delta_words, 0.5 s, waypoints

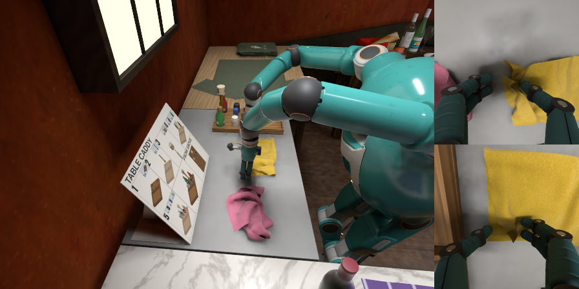R 127 690 929, 0 100 -4, 2 -4 -100, 46, tips 0 -32 145, 12 31 147, -12 31 146. L 96 691 717, 1 100 4, 32 -4 95, 45, tips 0 32 145, 12 -30 147, -12 -30 146. Base. Camera 711, -2 61 79, 100 4 0

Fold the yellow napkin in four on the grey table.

R down 1 away 1 open 1t500500500i500500500m500501500 L down 2 near 2 open 1t500500500i500500500m500499500
